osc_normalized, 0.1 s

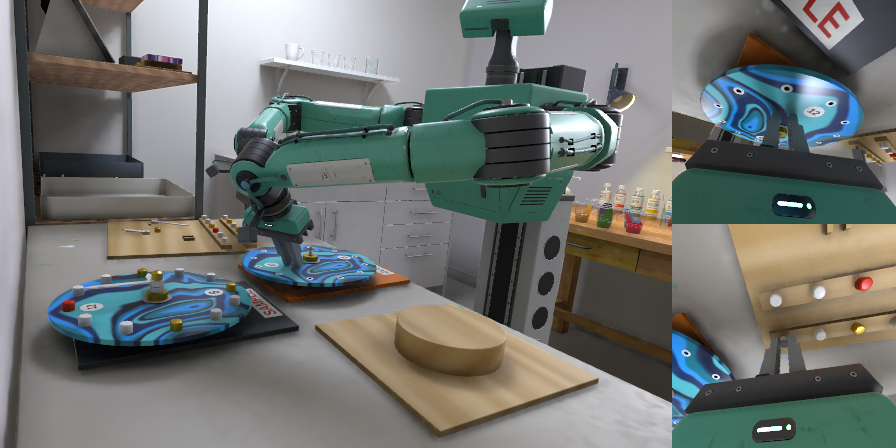R 579 -221 41, 0 0 -100, -8 -100 0, 12. L 594 46 52, -47 -26 -84, 50 -87 0, 13. Base. Camera 962 799 292, -51 -84 -19, -86 50 8

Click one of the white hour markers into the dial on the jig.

[-0.005, 0.011, 0.098, 0.000, 0.000, 0.000, 1.00, 0.000, 0.000, 0.000, 0.000, 0.000, 0.000, 0.77, 0.000, 0.000, 0.000]
